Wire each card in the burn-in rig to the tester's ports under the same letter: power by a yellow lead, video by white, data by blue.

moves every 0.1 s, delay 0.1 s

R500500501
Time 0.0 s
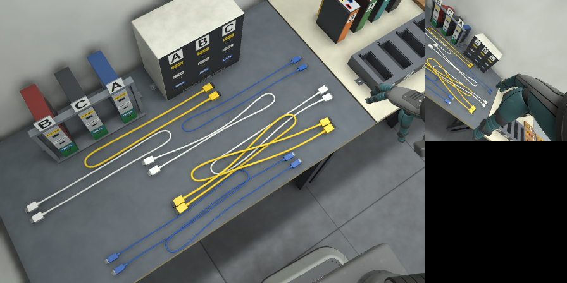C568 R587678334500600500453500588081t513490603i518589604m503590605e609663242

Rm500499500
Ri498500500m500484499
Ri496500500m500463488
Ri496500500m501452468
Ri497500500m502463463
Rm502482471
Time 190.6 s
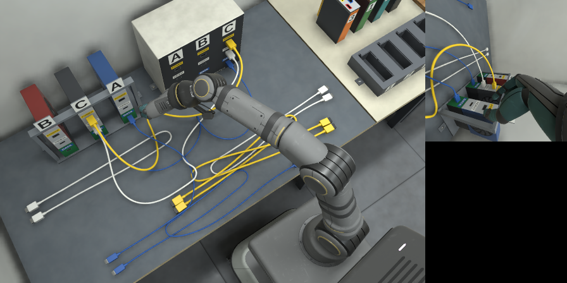C568 R462731370458575552418494442014t513520604i513558605m506536562e559691312

B499433501
B498434500
B499438500
B499445500
B499455500
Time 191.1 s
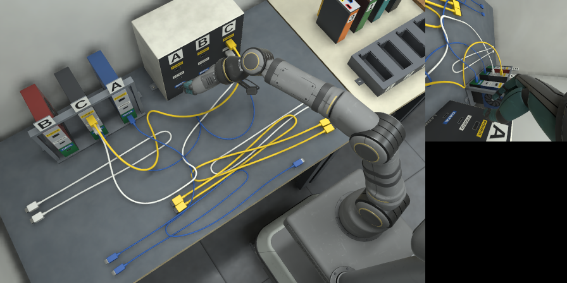C568 R489731387458575552419494442014t513520604i513558605m506536562e586691329

B499468500
B500483500
hold
hold
hold
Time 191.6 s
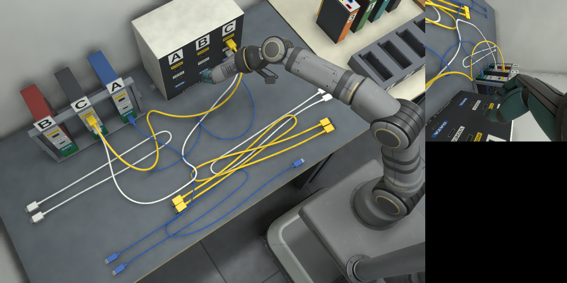C568 R498731393458575552419494442014t513520604i513558605m506536562e598691336

hold
hold
R504500497500502500500
R508500493499505500500
R515499486499510499500
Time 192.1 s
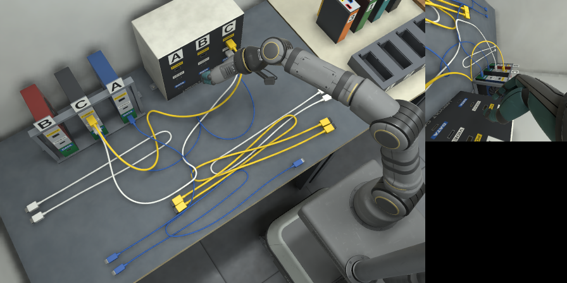C568 R499731393459575552418494443014t513520604i513558605m506536562e598691336

R521499479498514499500
R528499472498519498500
R533500467498522498500
R536500465497524498500
R536499464497524498500
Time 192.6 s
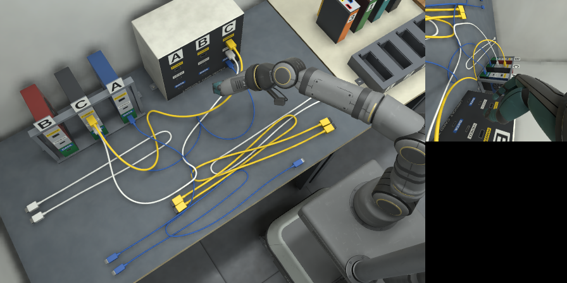C568 R509732384473577558407495463014t513520604i513558605m506536562e607686326

R536499464497524499500
R536498464497525499500
R537499465497525499500
R537499466497526499500
R537499466497526499500
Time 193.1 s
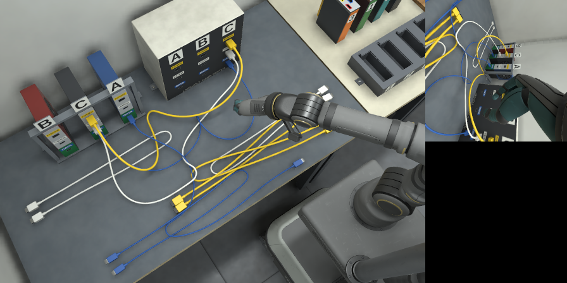C568 R524731369494580560400496495014t513520604i513558605m506536562e622684313

R537499466497526499500
R537499465496526499500
R537501466496526500500
R535504468496526500500
R532509471496526500500
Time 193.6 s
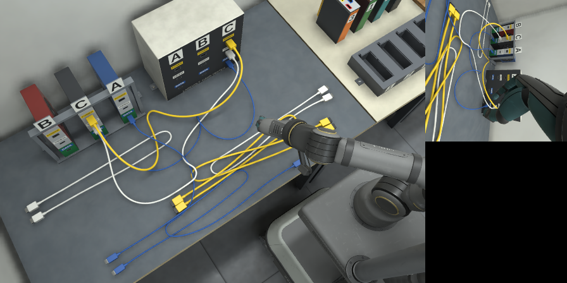C568 R539731354515582555405497530014t513520604i513558605m506536562e632687300

R526519475496525500500e504505487
R521528481496525500500e497501494
R516537486496525501500e490498499
R513544490497525501500
R511548491497525501500
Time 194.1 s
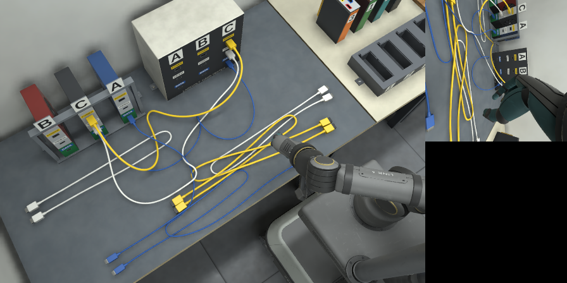C568 R549741345531585543421498561014t513520604i513558605m506536562e633689294

R510549492497523501500
R509545493497521501500
R508540494497517502500
R506530495498512501500
R505521497
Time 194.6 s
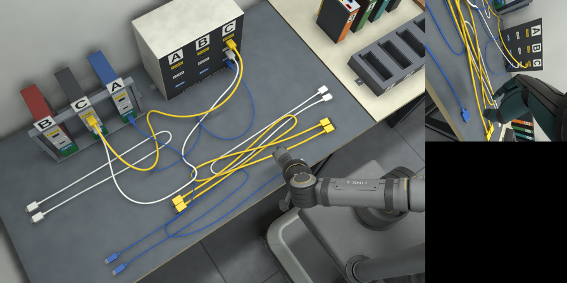C568 R553759341541586530442500581014t513520604i513558605m506536562e624687297

R503511498499503500500
R502505500
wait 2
R500500501
hold
R501503502
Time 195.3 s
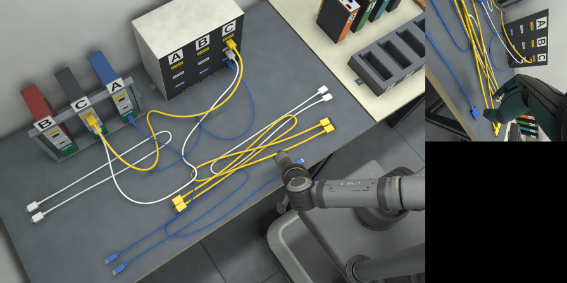C568 R554763340542587527445500584014t513520604i513558605m506536562e621686299

R504510504500502500500
R508519507500503500500
R512527509500504501500
R514531510500503501500
R515530510
